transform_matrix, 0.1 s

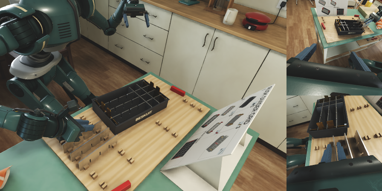R 382 -383 79, 36 71 -60, 89 -46 0, 18. L 377 256 228, 46 -69 -56, -83 -55 0, 110. Base. Camera 625 -815 633, -11 77 -63, 96 24 12
right matrix: 0.274 0.890 0.365 0.382 0.534 -0.456 0.712 -0.383 0.800 -0.001 -0.600 0.079; gripper: 0.018
left matrix: 0.312 -0.833 0.456 0.377 -0.470 -0.553 -0.688 0.256 0.826 0.000 -0.564 0.228; gripper: 0.110
base: 0.000 0.000 0.000

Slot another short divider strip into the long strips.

right matrix: 0.275 0.889 0.366 0.383 0.534 -0.458 0.711 -0.383 0.800 0.000 -0.601 0.064
left matrix: 0.312 -0.833 0.457 0.377 -0.470 -0.553 -0.688 0.256 0.826 0.000 -0.564 0.228
